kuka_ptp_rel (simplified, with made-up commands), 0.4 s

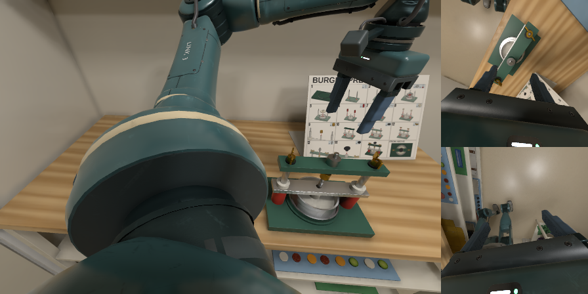R joints -9 120 31 128 -55 86 -132, 307 -282 263, 0 0 -100, 0 -100 0, 110. L joints -37 119 60 107 -62 100 -140, 389 309 299, -1 0 -100, 2 100 0, 69. Torso joints 425. Base. Head 72 39. Camera 56 80 483, 23 74 -63, 95 -30 0

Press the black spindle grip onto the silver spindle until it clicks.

R: PTP_REL {A1 -0.02, A2 -0.18, A3 -0.13, A4 -0.11, A5 -0.13, A6 0.07, A7 -0.17}
L: PTP_REL {A1 9.83, A2 -13.01, A3 -3.73, A4 4.45, A5 -0.36, A6 10.68, A7 19.10}
L: GRIP(74.0)
